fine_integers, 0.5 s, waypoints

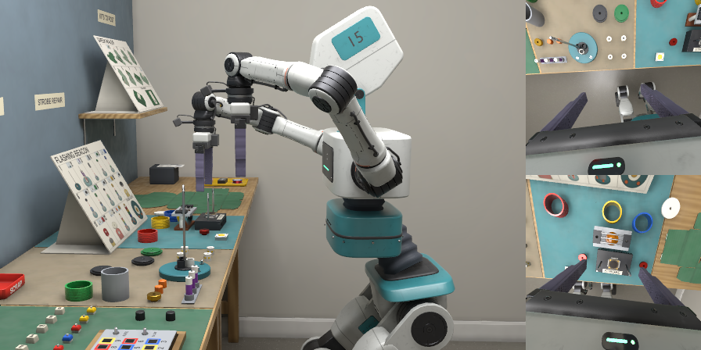R 505 -190 136, 1 0 -100, -15 -99 0, 124. L 396 193 242, 0 0 -100, 0 -100 0, 128. Base. Camera 414 1798 476, -5 -99 -15, -100 5 0
50548,-19039,13616,31321,-2355,211,12427,39623,19268,24238,31405,16,-11,12800,0,0,0

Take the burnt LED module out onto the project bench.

48593,-19182,13858,31317,-2358,9,4427,39662,19271,24229,31409,18,-4,12800,2,0,0
